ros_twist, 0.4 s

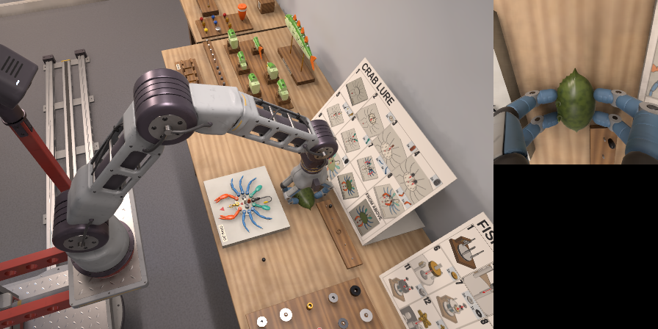R 908 -43 -1, 0 0 -100, 100 -3 0, 48, tips 19 -32 132, 18 32 132, -18 32 132, -18 -32 131. Camera 577 -514 929, 18 55 -82, 95 -30 1

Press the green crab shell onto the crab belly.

twist: {linear: {x: 0.000, y: 0.000, z: 0.028}, angular: {x: 0.00, y: 0.00, z: 0.00}}
gripper: {position: 0.033}
thumb: {thumb_x: 0.000, thumb_y: 0.000, thumb_z: 0.000}
index: {index_x: 0.000, index_y: 0.000, index_z: 0.000}
middle: {middle_x: 0.000, middle_y: 0.000, middle_z: 0.000}
ring: {ring_x: 0.000, ring_y: 0.000, ring_z: 0.000}
